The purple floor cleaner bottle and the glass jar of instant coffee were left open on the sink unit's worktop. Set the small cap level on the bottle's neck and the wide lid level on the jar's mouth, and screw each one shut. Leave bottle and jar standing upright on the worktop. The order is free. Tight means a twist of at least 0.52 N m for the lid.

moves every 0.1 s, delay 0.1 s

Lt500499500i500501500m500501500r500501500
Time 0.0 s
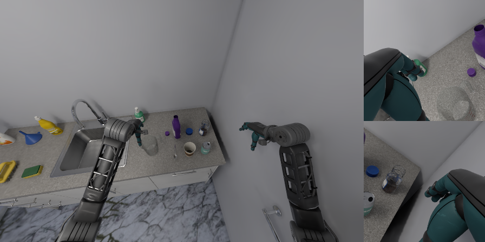C551 R584637332500600501485499599096t515488623i521606624m504606625r487607622e607639236 L447638337500600500515500401096t515512623i521394624m504394625r487393622e419634240

R494501499500502503500 L497500498t500489501i500512501m500512500r500512500
R484504498499504508500 L492501496t500488501i500514501r500512500
R473507496498507513500 L487501493t500486501i500513500m500512500r500512500
R465508496498509517500 L484501491t500498500i500501500m500501500r500507500
R458508495499509518500 L481503489500501500500t500486501i500507501m500505500r500507500
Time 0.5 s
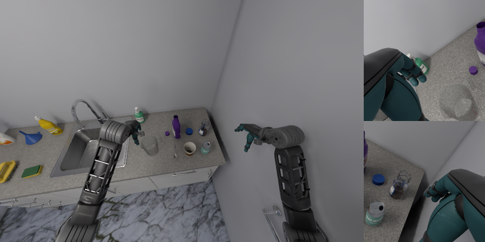C551 R572639330482598499494500600096t515488623i521606624m504606625r487607622e599644234 L442639334500600500515500401074t515498625i521410625m504407625r488409622e416635237

R454508495500508517500 L479503489t500495500i500504500m500505500
R453507496500508515500 L477503488
R453505496500507514500 L476502486t500495500i500502500m500503500
R453505496501506513500e478508488 L475503485t501477497i500512499m500508499
R453504497502506513500e496503489 L474503486500501500500t500494500i500505500m500503500
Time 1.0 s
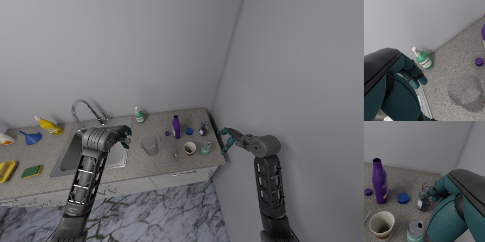C551 R546642328455589504508500600096t515488623i521606624m504606625r487607622e583650228 L429641327500600500515500401052t515483625i521418626m504415625r488413622e409637228

R453504498502506513500e498502490 L475503486t500509500i500496500m500499500
R452504498501505512500e494502492 L475503486i500492500
R451504498501504512500e493502495 L474503486500500501500
R452504499502503511500e496502498 L475503487
R452503499502503510500e498501503 L476503487500501500500
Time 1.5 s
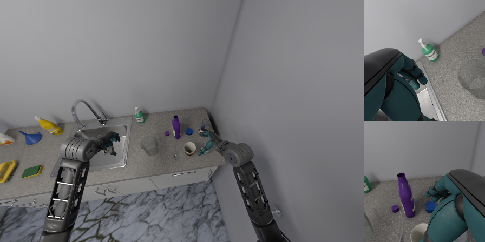C551 R519644327436576511517500599096t515488623i521606624m504606625r487607622e581652225 L415643320500600500514500401063t515492625i521414625m504414625r488413622e402637218

R452501500502502510500e495500506 L478502488t500501500
R452501501502501510500e494499509 L480502489
R453501501502500509500e494499512 L482502490
R458501501502500508500e498497515 L483502491
R463501501502501507500e497497513 L485502492
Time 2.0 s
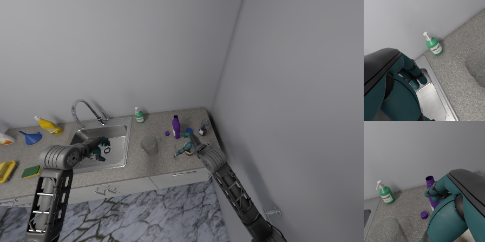C551 R492644327424564514518500598096t515488623i521606624m504606625r487607622e578651231 L404643314500600500513500401064t515493625i521414625m504414625r488413622e397637210

R470501501501501506500e494498510 L488502493
R475501501501500505500e495498509 L490501494
R484500501501500504500e499498507 L493501496
R494500500
hold
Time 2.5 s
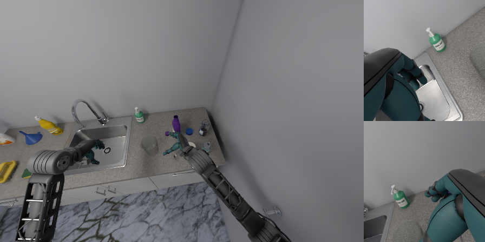C551 R481644327419557516519500598096t515488623i521606624m504606625r487607622e577650235 L400644311500600500513500401064t515493625i521414625m504414625r488413622e396636207

hold
B501500499
L500500500500501500500 B505500491
B513500477
L500499501 B523500462
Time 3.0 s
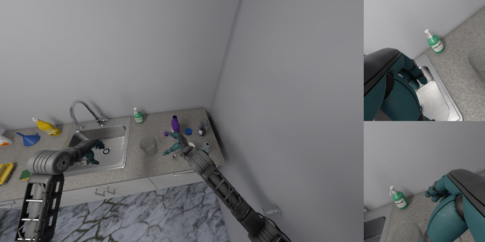C552 R484644329420557517521500598096t515488623i521606624m504606625r487607622e578649236 L402644315500600500510500401064t515493625i521414625m504414625r488413622e396636211

B531501449
B537503439
B541504432
B543506429
B543509429
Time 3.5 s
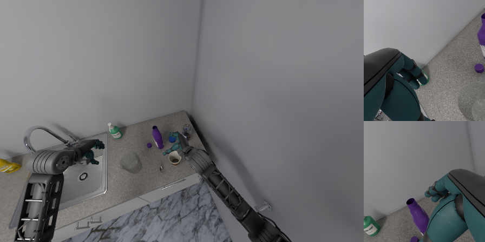C551 R487643334421557521526500597096t515488623i521606624m504606625r487607622e576649236 L404643324500600500505500400064t515493625i521414625m504414625r488413622e393635220

B539511433
B534512440
B527510451
B520508464
B510505478
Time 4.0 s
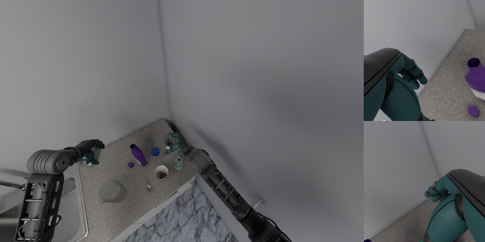C551 R482642329420557518522500597096t515488623i521606624m504606625r487607622e575648234 L400642316500600500509500400064t515493625i521414625m504414625r488413622e392634211

hold
hold
hold
hold
hold
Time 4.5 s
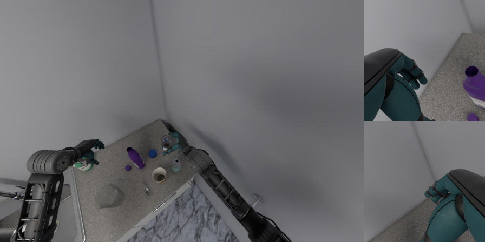C551 R477642323420557517520500598096t515488623i521606624m504606625r487607622e571647230 L395642308500600500511500401064t515493625i521414625m504414625r488413622e390633204

R500501500 L500501500
R500505500e500505500 L500505500e500505500
R500511500e500512500 L500511500e500512500
R500518500e500518500 L500518500e500518500
R500523500e500521499 L500523500e500521499
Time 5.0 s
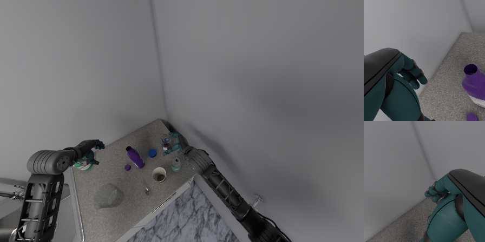C552 R481646326419557515519500598096t515488623i521606624m504606625r487607622e577651234 L400646310500600500512500401064t515493625i521414625m504414625r488413622e396638205

R500526500e501522498 L500526500e501522498
R500523500e500521499 L500524500e501521499
R500520500e500520500 L500521500e500520500
R500519500e500520500 L500519500e500520500
R500519500e500520500 L500519499e500520500
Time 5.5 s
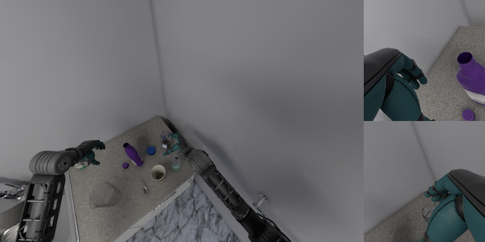C551 R482646325419557516519500598096t515488623i521606624m504606625r487607622e577649232 L400645309500600500512500401064t515493625i521414625m504414625r488413622e396636204

R500520500e500520500 L500520500e500520500
R500520500e500520500 L500521500e500520500
R500520500e500520500 L500520500e500520500
R500519500e500520500 L500519500e500520500
R500518500e500520501 L500518500e499520501
